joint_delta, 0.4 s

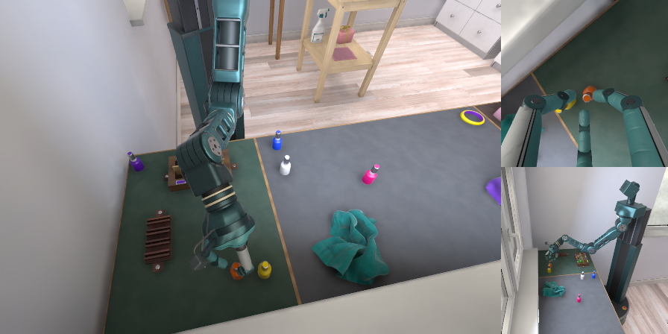R joints 44 35 80 33 -65 135, 559 -368 105, 31 -16 -94, -95 1 -31, 32, tips 0 -25 152, 21 12 152, -21 12 152. Torso joints 630. Base. Camera 689 -418 622, -47 36 -80, 61 79 -1

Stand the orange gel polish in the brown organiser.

R500488455516548464491t500504500i496498500m504498500 B500500500
